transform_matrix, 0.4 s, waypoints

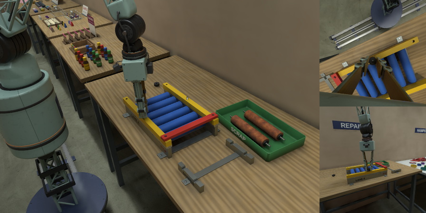R 421 -431 113, 0 0 -100, 54 84 0, 28. Base. Camera 71 -1301 715, 37 76 -54, 86 -49 -10
matrix: -0.840 0.543 -0.003 0.421 0.543 0.840 -0.001 -0.431 0.002 -0.002 -1.000 0.113; gripper: 0.028
base: 0.000 0.000 0.000

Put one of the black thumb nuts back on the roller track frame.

matrix: -0.994 0.107 -0.003 0.422 0.107 0.994 -0.002 -0.430 0.002 -0.002 -1.000 0.112; gripper: 0.042
